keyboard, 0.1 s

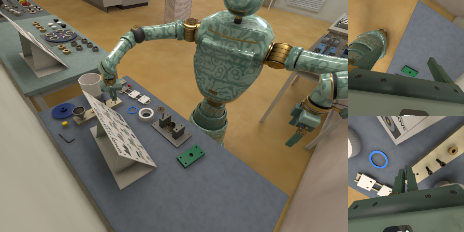R -310 686 770, -1 100 0, -96 0 -28, 7. L 471 463 385, 1 100 -1, -53 0 -85, 110. Base. Camera 792, 5 73 69, 100 -7 0

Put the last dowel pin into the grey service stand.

R> d17 r4 s18 x7
